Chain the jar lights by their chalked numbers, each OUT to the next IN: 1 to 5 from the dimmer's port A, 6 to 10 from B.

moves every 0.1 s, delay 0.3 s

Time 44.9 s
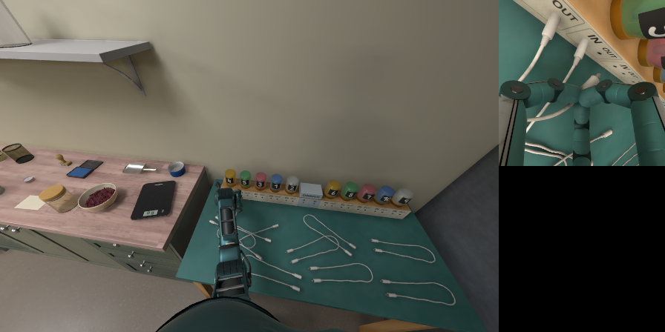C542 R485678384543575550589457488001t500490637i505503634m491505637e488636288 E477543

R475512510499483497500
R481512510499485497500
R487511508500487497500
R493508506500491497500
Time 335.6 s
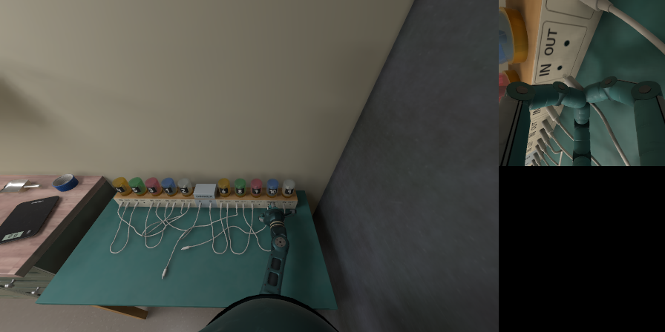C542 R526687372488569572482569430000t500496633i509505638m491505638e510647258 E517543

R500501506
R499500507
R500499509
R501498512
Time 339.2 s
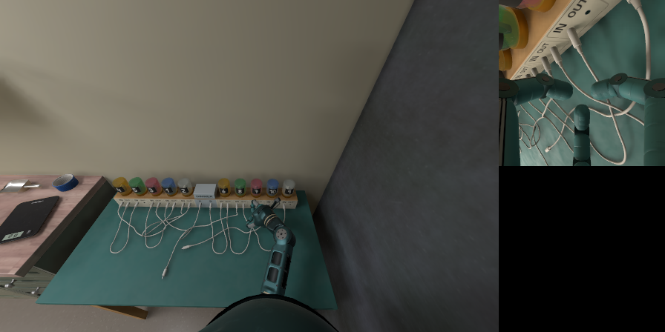C542 R501677361459578548533561428023t500480636i517510637m483510637e510647258 E517543

R464503488501481499500
R464503489501481499500
R465503488501481499500
R465503488501480499500
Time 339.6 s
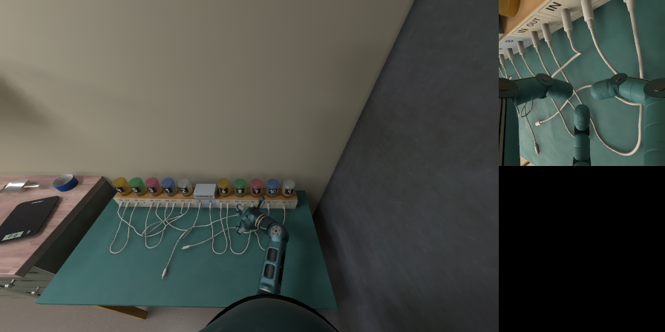C542 R488678356450578537551562440023t500480636i517510637m483510637e509647260 E517543

R465503488502480500500
R465503488502481500500
R466503487501481499500
R466503487502481499500
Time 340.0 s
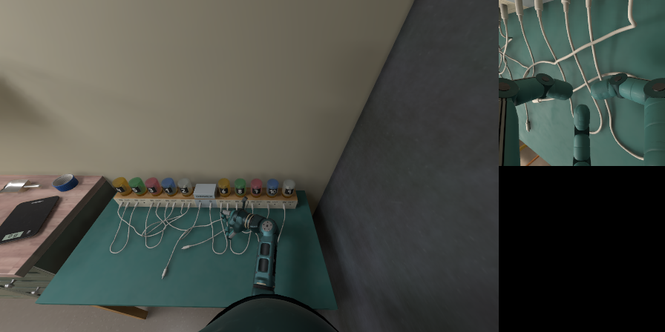C542 R473680351442578524566562458023t500480636i517510637m483510637e508646264 E517543

R466503487502481499500
R467504487502481499500
R469504487502481499500
R470505487502481499500
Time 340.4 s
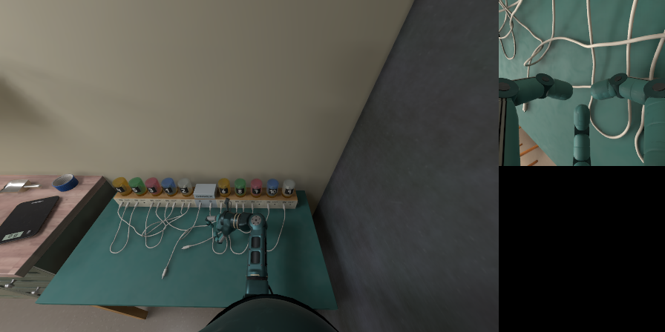C542 R458681345439579510576561479023t500480636i517510637m483510637e506645270 E517543

R471505487501481499500
R474505488501481499500
R479505491502483499500
R485505493502486499500
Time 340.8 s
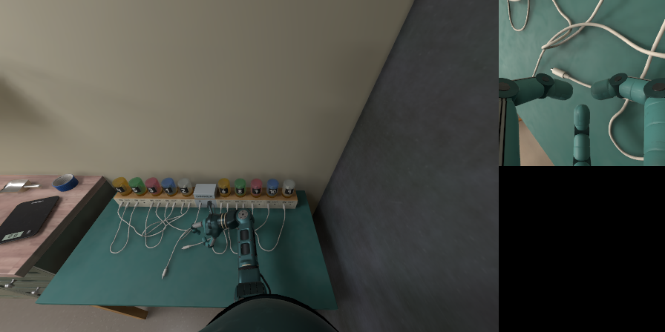C542 R446683339440580495580560502023t500480636i517510637m483510637e502642277 E517543

R490505495501490499500
R494503497501494499500
R497502498501497500500
R499500500500499500500
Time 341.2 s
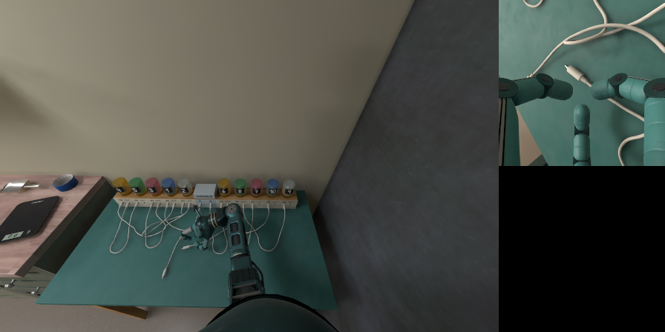C542 R439685336443581485578559520023t500480636i517510637m483510637e498639284 E517543

hold
hold
R494506497500499500500
R487512494500498500500
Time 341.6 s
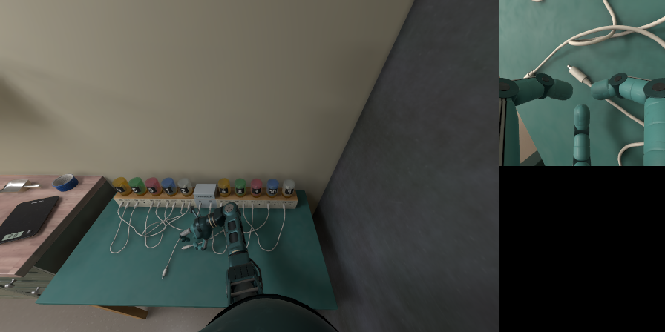C542 R438686335444581484578558523023t500480636i517510637m483510637e497638285 E517543

R486515494500498500500
R489514496500498501500
R494512498
R497510499
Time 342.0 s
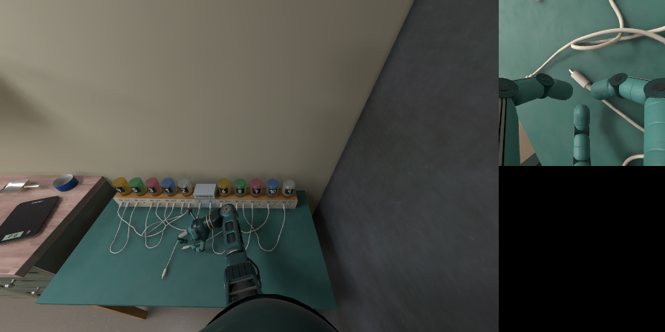C542 R434690333444581482577558524023t500480636i517510637m483510637e495637286 E517543

R500509499
R500508499
R500506500
Rt500503500i498499500m502499500
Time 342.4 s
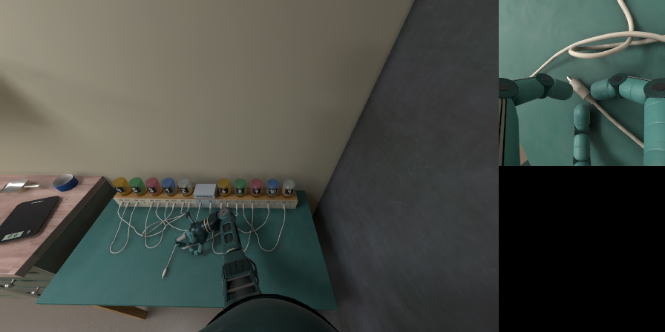C542 R432694333444581482576559525023t500480636i517510637m483510636e494636288 E517543

Rt500505500i496498500m504498500
Rt500505500i496498500
Rt500504500i496498500m504498500
Rt500504500i496498500m503498501
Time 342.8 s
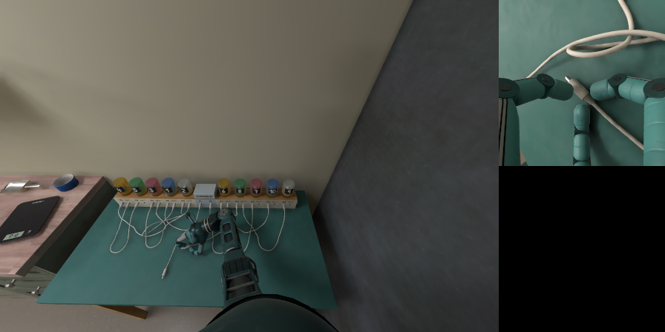C542 R432695334444581482577559525019t500483636i515509636m485509636e493636289 E517543

Rt500504500i496498500m503498501
Rt500504500i496498500m503498501
Rt500504500i499499500m501499500
Rt500499500
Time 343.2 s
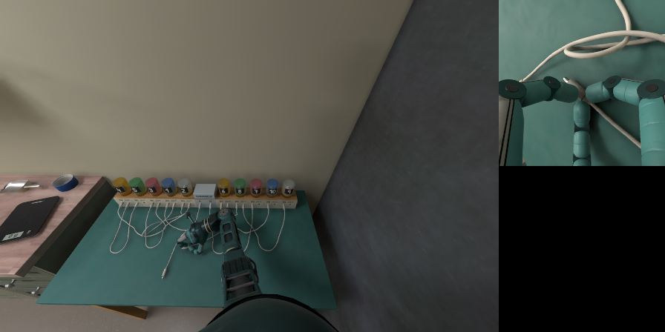C542 R432695333444581482577559525008t500488636i511506636m489506636e493636289 E517543

Rt500502498i495497496m505497496
R499504499
R499499499t500503499i494497496
R499494499i493496495m506497496
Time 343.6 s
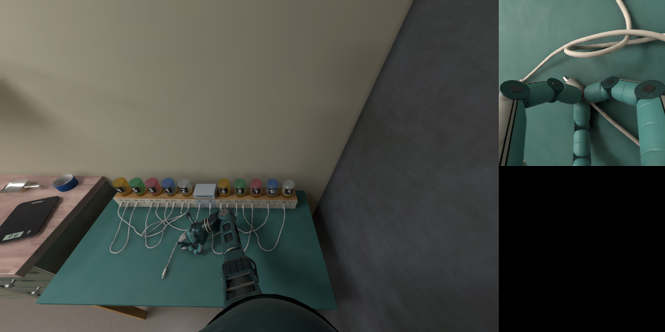C542 R432695333444581482577559525006t500490636i510506637m489506636e493636289 E517543

R499487499i492496495m507496496
R500482500t500502499i492496494m508496495
R501478499t500504498i492495494
R501477500t500504498i491495494m509495494
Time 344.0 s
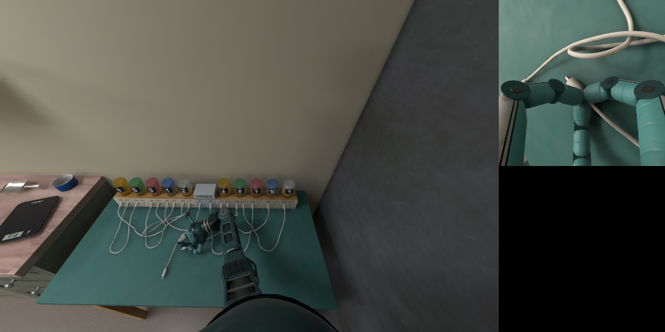C542 R432692333444581482577559525004t500492635i510506636m490506636e494637286 E517543

R500485500t500503498i491495493m509495493
R500494500t500504498i490494492m510494492
Ri489494492m511494492
Rt500505497i488493491m512493491
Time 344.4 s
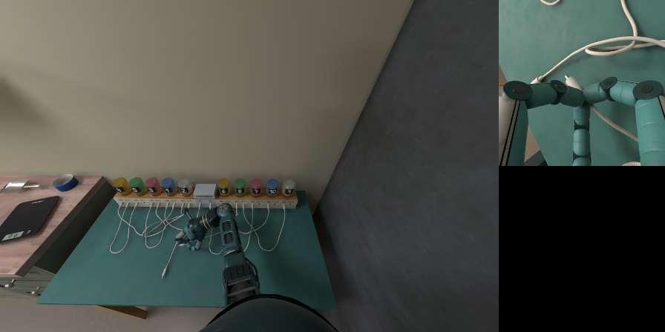C542 R432684333444581482577559525002t500494634i509505637m490506636e495638285 E517543

Ri488493490
Rt500506496i487492489m513492489
Ri486492488
R501501500t500507496i485492488m514492488
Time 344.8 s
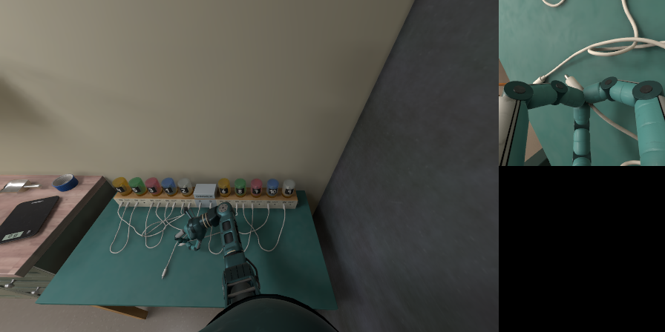C542 R432684333444581482577559525002t500494633i509505637m490505637e495638285 E517543

R508501498499503501500i485491487m515491487
R518501495499506503500
R530502491498509504500t500508495i483490486m516490486
R538502488497512506500t500509494i483490485m517490485
R546501485497515507500i482490484m518490484
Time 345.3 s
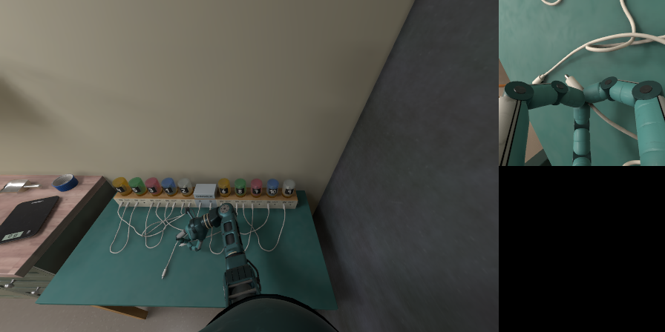C542 R436684332442580483577561521001t500495633i509505637m491505637e497640281 E517543

R550500482497517507500t500510493i481489483m519489483
R550500481497518506500
R548500481497518506500t500511492i480488481m520489481
R546499482497518505500
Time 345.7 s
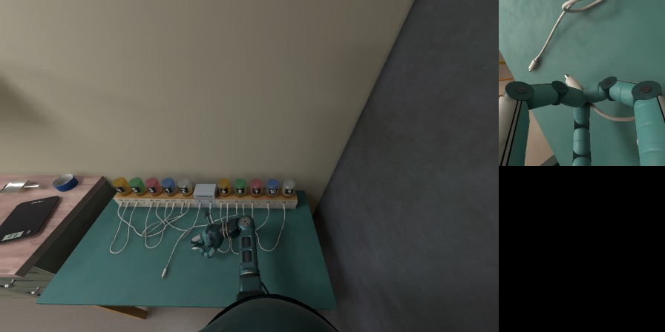C542 R453684326432573493573568504001t500495634i509505638m491505637e505646265 E517543

R544499483497519504500t500512491i479488479m521488479
R542499486497519504500i478487479
R542499489498519503500t500512490i477487477m522487478
R541499494498519503500
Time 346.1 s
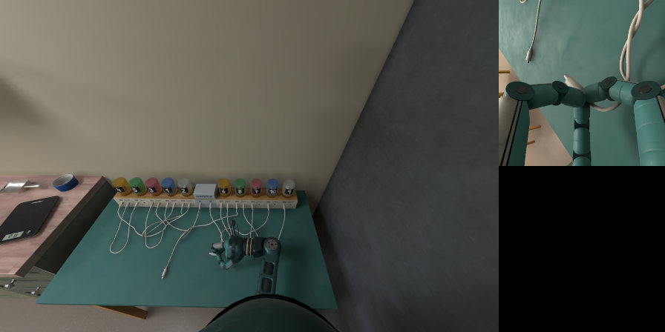C542 R473684319427568510565573482001t500495634i509505638m491505638e506648248 E517543

R541499499498519502500t500513490i476486476m523487477
R542499507498519502500t500514489i476486475m524486476
R544499515498519502500
R545499522498519501500t500514488i475485473m525486474
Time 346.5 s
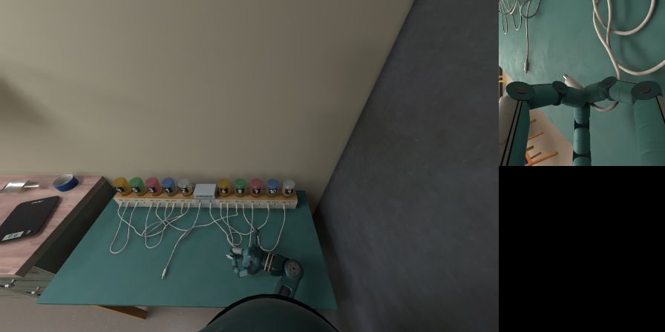C542 R490683317429564528554576463000t500496634i509505638m491505638e503648241 E517543

R546498527499520501500t500515487i474485472m525485472
R545497530499520501500m526485472
R545497533499519501500t500516487i473485471m526485471
R544497534499519500500t500516486i473484470m527485470
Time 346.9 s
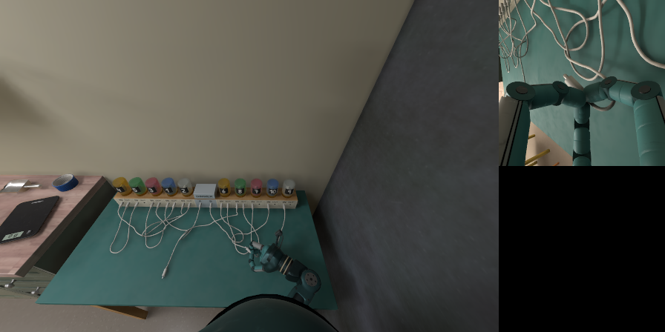C542 R509682325437563545539576449000t500496634i509505638m491505638e505649244 E517543

R543498535499519500500i472484469m527484469
R542499535499519500500t500517485i472484468
R541499536499520501500m528484468
R539501537498520501500
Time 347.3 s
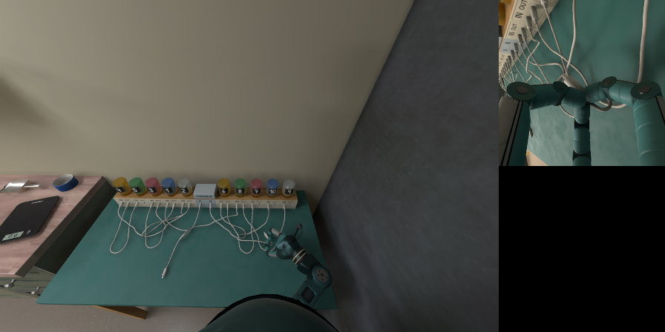C542 R528681339451563560523576439000t500496634i509505638m491505638e512648250 E517543

R536503537498520500500
R533505537498520500500
R528507536498519500500
R521509531498517500500
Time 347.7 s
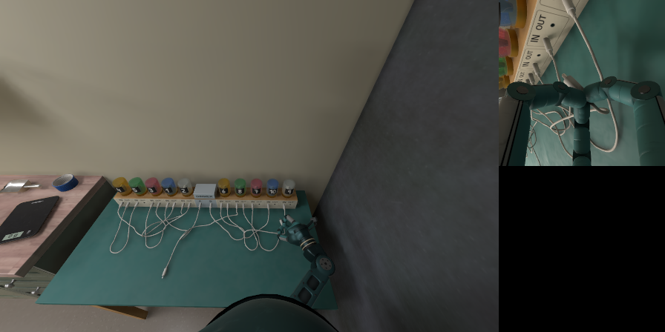C542 R545682355468564570503574433000t500496634i509505638m491505638e518647257 E517543

R513509524498514500500
R507507517498510500500
R504505511499507500500
R502503505499504500500
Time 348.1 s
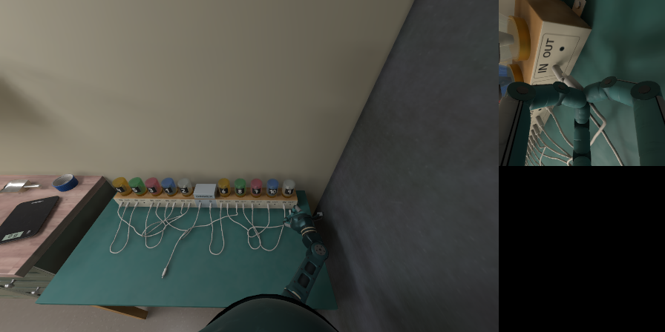C542 R555685368484566573486572432000t500497634i509505638m491505638e521645264 E517543

hold
hold
R500500500
hold
